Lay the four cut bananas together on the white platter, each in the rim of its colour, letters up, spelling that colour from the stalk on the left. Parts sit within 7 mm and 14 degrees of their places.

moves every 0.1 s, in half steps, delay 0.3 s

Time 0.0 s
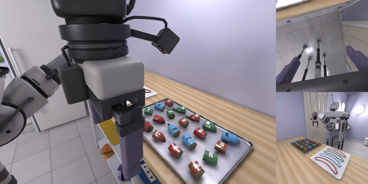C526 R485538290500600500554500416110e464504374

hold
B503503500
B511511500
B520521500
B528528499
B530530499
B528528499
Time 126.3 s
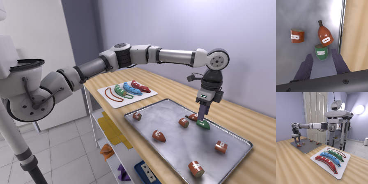C526 R561581362500600500569500572044e478525398

R500526500
hold
R500502500
hold
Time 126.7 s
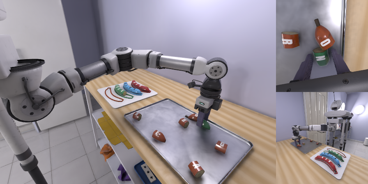C526 R562590361500600500574500567042e479529398

hold
R500486500
R500472500
R497456503
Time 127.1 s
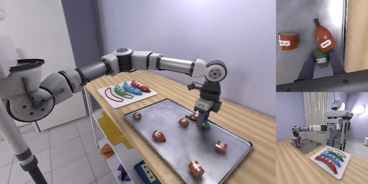C526 R562591361500600500574500567033e479529398

R492448506
R475452518500498500500
R458464535500496500500
R439474552500494500500
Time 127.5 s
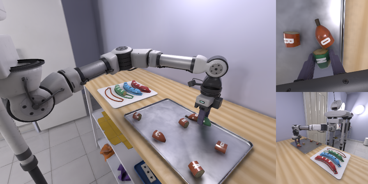C526 R561584362500600500574500567033e478525398

R426478560499492501500
R418486566499492501500
R417494568500492500500e411500554
R417500568500492500500
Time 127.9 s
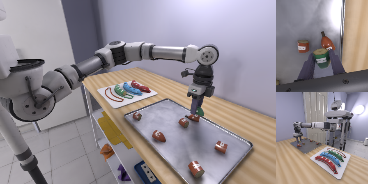C526 R551576370500600501572500569033e466521408

R417500568499492501500
R417500568499492501500
R417500568500492500500
R417500568500492500500
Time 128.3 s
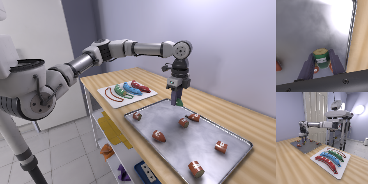C526 R533575385500600500568500574033e446521418

R417500568500492503500
R418500566500492503500
R418500566500492500500
R415500566500492500500
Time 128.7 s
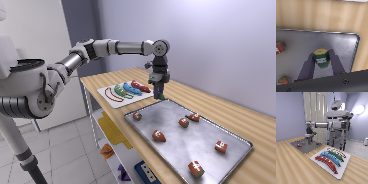C526 R516575399501600500563500577033e425521423

R417500568499492501500
R420504565499492501500
R425508562501492501500
R436514553501494501500
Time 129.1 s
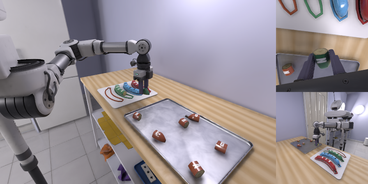C526 R498575414500600500559500581033e405522423

R447518544500496500500
R460516532500496500500
R474512520
R489506509
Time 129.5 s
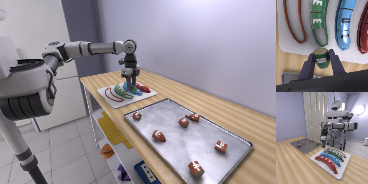C526 R483577426500600500554500584033e391524421

R497502503
hold
hold
R500514500
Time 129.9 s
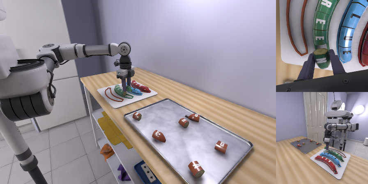C526 R478580430500600500553500585033e388525421

R500528500
R499536501
R499536501
R497528503500502500500
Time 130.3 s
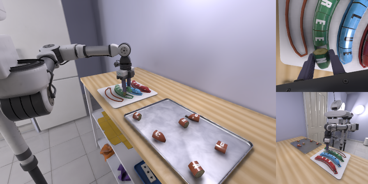C526 R478583430500600500553500585033e388527421

R497518500500502500511
R497512500500500500500
R500506500500498500500
hold
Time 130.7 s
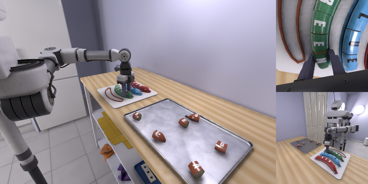C526 R478589430500600500554500584033e387530421

R500500500500498500500
hold
hold
hold
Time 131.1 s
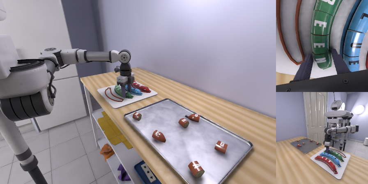C526 R478589430500600500553500585044e387530421

hold
R500486500
R500470500
R504456498
R510450492
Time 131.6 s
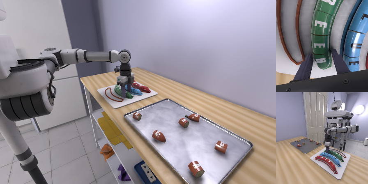C526 R478588430500600500553500585044e387530421

R527454482
R547466467
R567478450500498500500
R581488441
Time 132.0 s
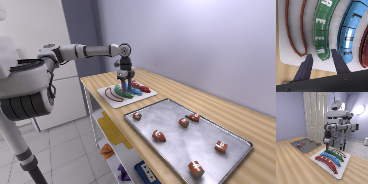C526 R480579428500600500553500585044e390525421

R589494435500498500500
R590500433
R590502433500498500500
R592500435
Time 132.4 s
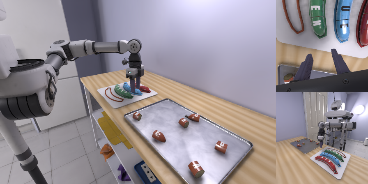C526 R496575416500600500552500586044e406521423

R590500433501498499500
R590500433
R592500435499498499500
R592500435499498499500
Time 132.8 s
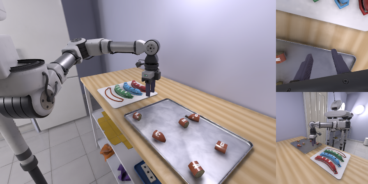C526 R516576402499600500550500586044e428519422

R590502433
R590500433501498499500
R588504436
R582510439
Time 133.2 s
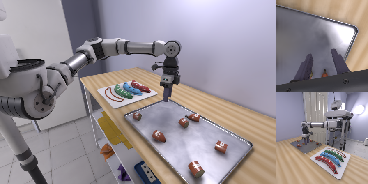C526 R535576388499600500549501587044e449519416

R571516448
R557520458500498500500
R541518470
R526514480
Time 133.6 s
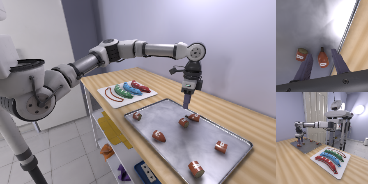C526 R553577375499600500549500587044e468521406

R514508491500500497500
hold
hold
hold
